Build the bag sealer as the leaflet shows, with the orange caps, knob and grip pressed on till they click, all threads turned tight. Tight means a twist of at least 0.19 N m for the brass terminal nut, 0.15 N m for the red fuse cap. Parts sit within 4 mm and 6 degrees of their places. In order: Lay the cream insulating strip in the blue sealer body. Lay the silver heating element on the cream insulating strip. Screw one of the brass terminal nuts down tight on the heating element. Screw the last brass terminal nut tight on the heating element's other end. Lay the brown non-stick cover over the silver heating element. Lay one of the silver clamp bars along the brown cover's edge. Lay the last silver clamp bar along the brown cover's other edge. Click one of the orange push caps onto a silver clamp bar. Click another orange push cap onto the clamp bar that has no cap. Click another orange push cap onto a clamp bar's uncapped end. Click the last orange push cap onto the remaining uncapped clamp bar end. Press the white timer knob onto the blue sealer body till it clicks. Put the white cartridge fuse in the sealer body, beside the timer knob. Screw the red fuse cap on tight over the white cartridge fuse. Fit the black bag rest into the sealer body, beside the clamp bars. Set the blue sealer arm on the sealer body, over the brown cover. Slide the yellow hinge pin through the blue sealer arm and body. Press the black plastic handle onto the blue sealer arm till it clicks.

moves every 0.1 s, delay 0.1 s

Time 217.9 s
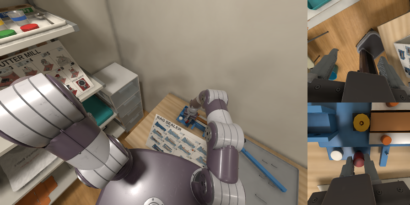C553 R570710361500600500575500434026e565595323 L413633310500600500596500527094e458537273

R500500499501556500500
R500500499501556500500
R500500499500557500500
R500500499500556501500
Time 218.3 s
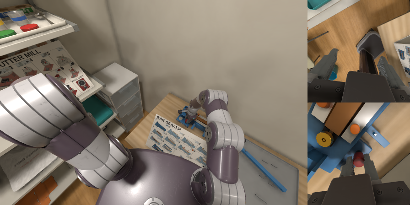C553 R570710361500600500500500400026e565595323 L413633310500600500596500527094e458537273

R500500499500556500500
R500500499500557500500
R500500499500556500500
R500500500500555500500
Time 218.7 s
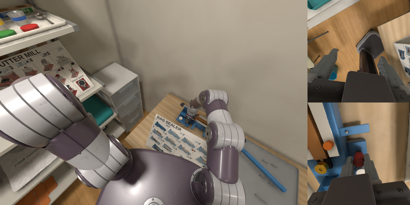C553 R570710361500600500425500434026e565595323 L413633310500600500596500527094e458537273

R500500500500547500500
R500500500500536500500
R500500500500521500500
R500500500500506500510
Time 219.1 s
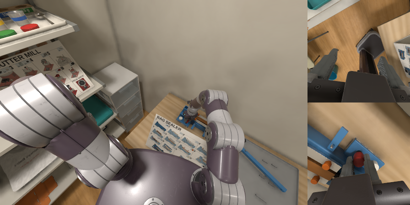C553 R570710361500600500401500483026e565595323 L413633310500600500596500527094e458537273

R500500500501501500509
hold
hold
R501499498500495500500
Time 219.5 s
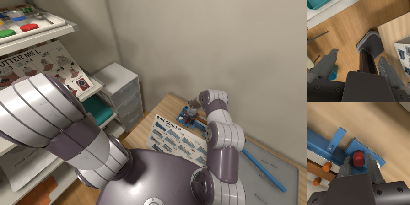C553 R570711361500600501401500484035e565595323 L413633310500600500596500527094e458537273

R501499498500475500500
R500499499500454500500
R500499500500444500500
R500499499500443500500
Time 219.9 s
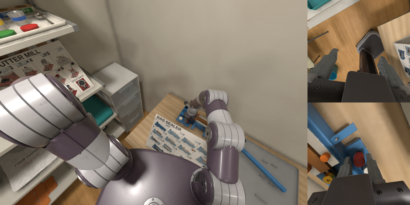C553 R570711361500600500426500432035e565595323 L413633310500600500596500527094e458537273

R500499499500443500500
R500499499500442500500
R500499499500442500500
R500499499500443500500
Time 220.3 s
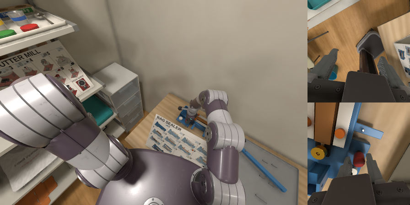C553 R570711360500600500505500400035e565595323 L413633310500600500596500527094e458537273

R500499499500443500500
R501499500500443500500
R501499500500443500500
R500500499500442500500
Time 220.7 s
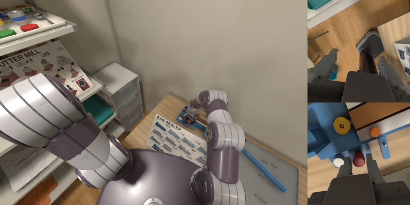C553 R570711361500600500579500439035e565595323 L413633310500600500596500527094e458537273

R500500499500442500500
R500499499500443500500
R500499499500443500500
R500499499500442500500
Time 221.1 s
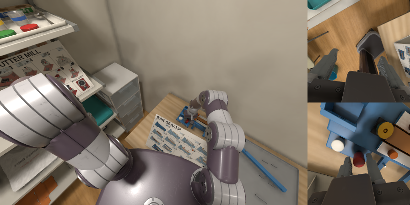C553 R570711361500600500598500521035e565596323 L413633310500600500596500527094e458537273

R501499499500442500500
R501499499500443500500
R500499499500443500500
R500499499500443500500
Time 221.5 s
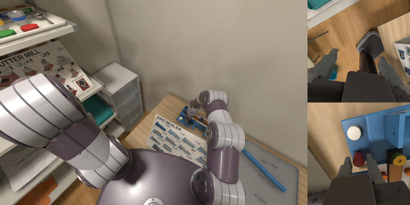C553 R570711361500600500547500588035e565596323 L413633310500600500596500527094e458537273

R500499499501442500500
R500499499501442500500
R500499499500442500500
R500499499500444500500
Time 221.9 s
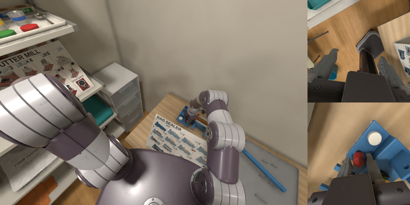C553 R570711361500600500462500593035e565596323 L413633310500600500596500527094e458537273

R500500499500452500500
R501500499500463500500
R501499499501479500500
hold
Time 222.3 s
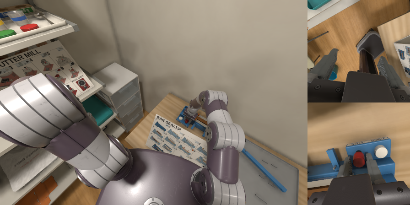C553 R570711361500600500419500558035e565596322 L413633310500600500596500527094e458537273

hold
hold
R500500499500500500465
hold
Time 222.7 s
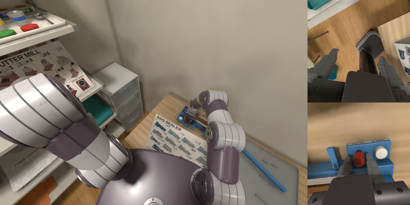C553 R570711361500600501418500558026e565596322 L413633310500600500596500527094e458537273

hold
hold
R500499499500513500500
R500499499500537500500
R500499499500552500500
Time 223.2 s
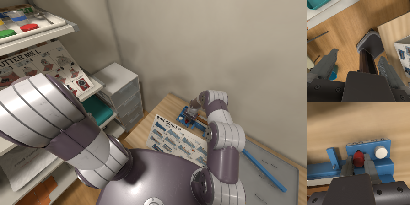C553 R570711361500600501428500570026e565596322 L413633310500600500596500527094e458537273

R500499499500557500500
R500499499500558501500
R500499499500557501500
R500499499500558500500
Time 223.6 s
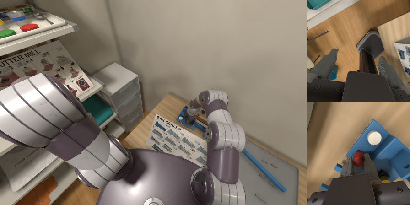C553 R570711360500600501506499600026e565596322 L413633310500600500596500527094e458537273

R500499499500558500500
R500499499500557501500
R500499500500557501500
R500499500500557500500
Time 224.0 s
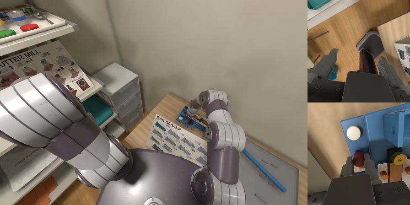C553 R570711360500600501580499560026e565596322 L413633310500600500596500527094e458537273

R500499500500558500500
R500499500500558501500
R500499500500558501500
R501499500500557500500
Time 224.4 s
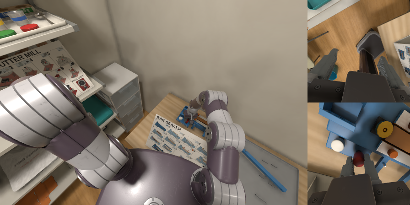C553 R570711361500600500597500477026e565596323 L413633310500600500596500527094e458537273

R501499500500557500500
R501499500500558500500
R501499500500558500500
R501499500500558500500
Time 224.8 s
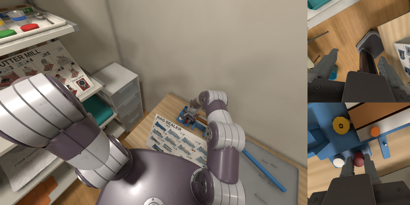C553 R570711361500600500545500411026e565596323 L413634310500600500596500527094e458537273

R501499499500557500500
R501499499500558500500
R501499499500557500500
R501499499500557500500
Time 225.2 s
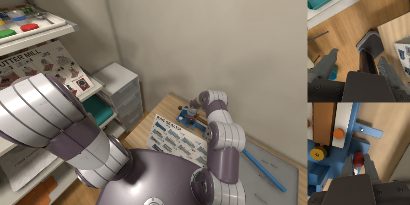C553 R570711361500600500460500408026e565596322 L413634310500600500596500527094e458537273

R501499499500557500500
R501499499500552500500
R501499499500543500500
R501499499500529500500
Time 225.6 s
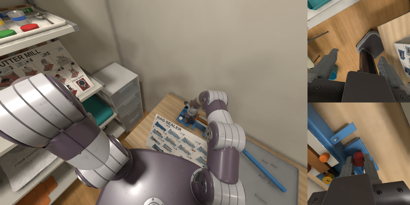C553 R570711361500600500406500466026e565596322 L413634310500600500596500527094e458537273

R501499499500513500500
R501499499500503500510
R501499499500500500509
hold
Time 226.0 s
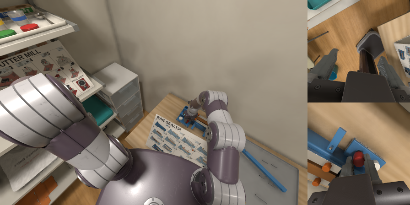C553 R571711361500600500401500484036e565596322 L413634310500600500596500527094e458537273

hold
R499499498500487500500
R499499499500464500500
R500500499500448500500
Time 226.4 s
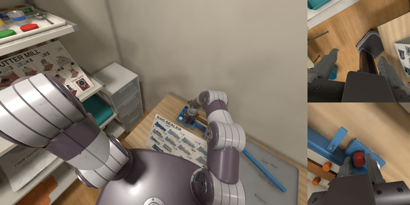C553 R570711361500600500405500469035e565596322 L413633310500600500596500527094e458537273

R501500499500443500500
R501499499500442500500
R500499499500442500500
R500499499500443500500
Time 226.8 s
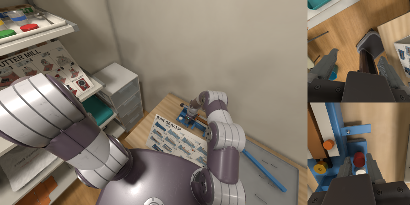C553 R570711361500600500462500407035e565596322 L413633310500600500596500527094e458537273

R500499499500443500500
R500499499500443500500
R500500499500443500500
R500499499500442500500
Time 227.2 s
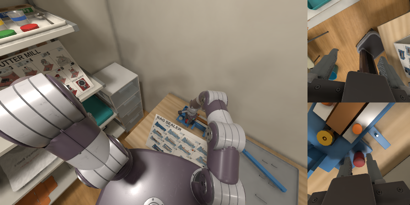C553 R570711361500600500546500411035e565596322 L413633310500600500596500527094e458537273

R500499499500442500500
R500499499500443500500
R501499499500443500500
R501499499500443500500
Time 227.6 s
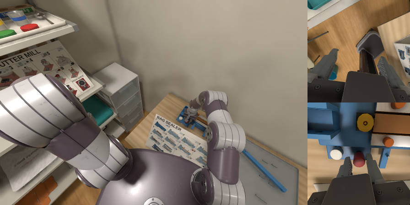C553 R570711361500600501598500479035e565596322 L413633310500600500596500527094e458537273

R500499499500443500500
R500499499500442500500
R500499499500442500500
R500500499500443500500
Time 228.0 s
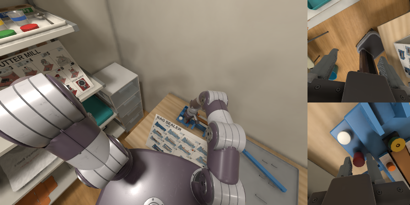C553 R570711361500600500579500561035e565596322 L413633310500600500596500527094e458537273

R500500499500443500500
R500499499500443500500
R501499499501443500500
R501499499501443500500
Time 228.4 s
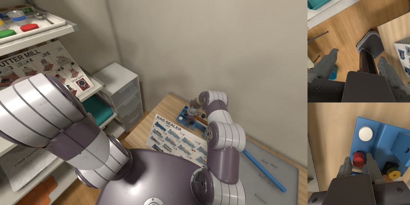C553 R570711361500600500504500600035e565596322 L413633310500600500596500527094e458537273

R500499499500442500500
R500499499500447500500
R500499499501458500500
R500499500501472500500
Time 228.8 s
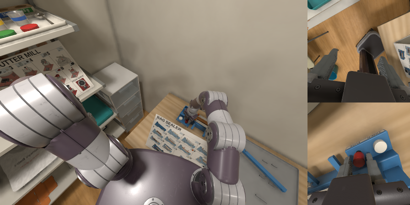C553 R570711360500600500430500572035e565596322 L413633310500600500596500527094e458537273

R500499499500487500500
hold
hold
R501499500500501500465
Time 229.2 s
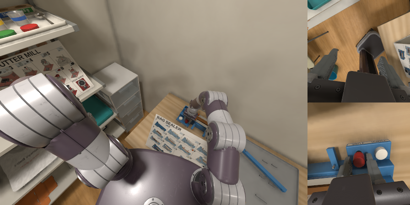C553 R570711360500600500418500558035e565596322 L413633310500600500596500527094e458537273

hold
R500499499
hold
R500499499501504500500
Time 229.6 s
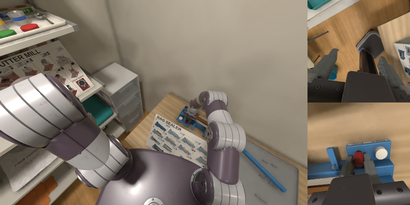C553 R570711361500600500419500558026e565596322 L413633310500600500596500527094e458537273

R500499499501524500500
R500499499500546500500
R500499499500556500500
R500499499500557500500
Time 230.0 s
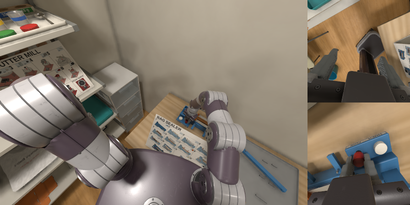C553 R570711361500600500454500589026e565596322 L413633310500600500596500527094e458537273

R500499499500557500500
R500499499500557500500
R500499499500558500500
R500499499500558500500
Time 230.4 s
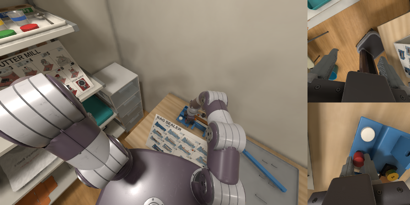C553 R570711360500600500538499592026e564596322 L413633310500600500596500527094e458537273

R500499499500557501500
R500499499500557501500
R500499500500558500500
R500499500500557500500
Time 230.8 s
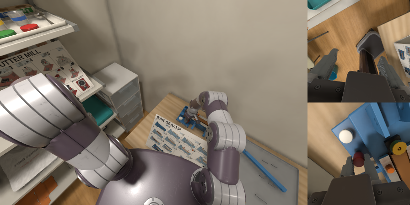C553 R570711360500600500595500531026e565596322 L413633310500600500596500527094e458537273

R500499500500558501500
R500499500500558501500
R500499500500557500500
R501499500500557500500
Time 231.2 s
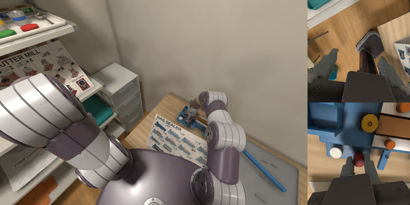C553 R570711361500600500585500447026e565597322 L413633310500600500596500527094e458537273

R501499500501558500500
R501499499501558500500
R501499499500557500500
R501499499500557500500
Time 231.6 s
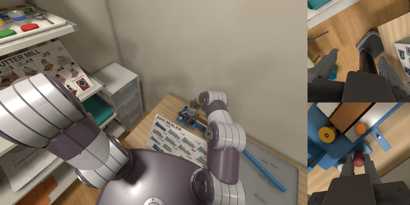C553 R570711360500600500513500401026e565597322 L413634310500600500596500527094e458537273

R501499499500557500500
R501499499500558500500
R501499499500557500500
R501499499500556500500
